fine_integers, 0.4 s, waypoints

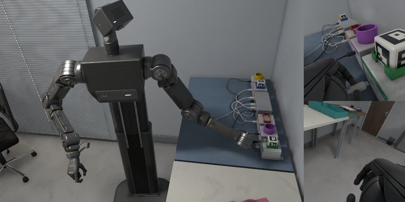R 315 -196 106, 6 34 -94, 98 -17 0, 10, tips 14 23 91, 14 56 92, 5 37 62, -8 34 55, -18 33 50. L 71 699 33, 3 44 -90, 99 -10 -2, 3, tips 15 -27 90, 15 -48 92, 5 -38 52, -8 -36 47, -18 -35 42. Base. Camera 1147 277 1152, -81 -9 -58, -5 99 -9
31456,-19595,10588,-22141,-18572,-3920,1036,1417,2314,9069,1439,5561,9160,538,3659,6224,-810,3371,5539,-1832,3320,4965,7098,69871,3285,-20741,-18647,-4598,322,1532,-2724,8998,1535,-4793,9152,517,-3818,5248,-839,-3640,4687,-1828,-3525,4235,0,0,0

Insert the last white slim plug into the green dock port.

31477,-19593,10581,-22171,-18520,-3985,1116,1431,2322,9139,1370,5665,9172,537,3670,6236,-830,3395,5466,-1812,3322,4941,7189,70462,3258,-20690,-18453,-4678,0,1594,-3199,8878,1642,-4222,8855,519,-3821,5241,-848,-3661,4680,-1773,-3452,4328,10,-2,-3
